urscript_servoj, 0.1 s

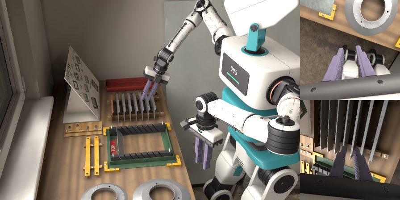R joints 22 108 -59 123 61 -33 -39, 356 -493 112, 40 -8 -91, -90 17 -41, 20. L joints 108 50 -106 129 -82 81 94, 341 180 218, -1 0 -100, 30 -95 0, 31. Torso joints 377. Base. Camera 837 1142 1135, -25 -82 -52, -95 30 -1
servoj([0.3927, 1.8820, -1.0367, 2.1414, 1.0684, -0.5786, -0.6843]) # right
rq_move(215) # right
servoj([1.8773, 0.8698, -1.8492, 2.2501, -1.4362, 1.4136, 1.6436]) # left
rq_move(194) # left
set_torso([0.377])
set_base([0.000, 0.000, 0.0000])

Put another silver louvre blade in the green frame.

servoj([0.4624, 2.0426, -1.3104, 2.1380, 0.8770, -0.2723, -0.5944]) # right
servoj([1.8772, 0.8692, -1.8496, 2.2513, -1.4372, 1.4134, 1.6454]) # left
set_base([0.000, 0.000, -0.0003])
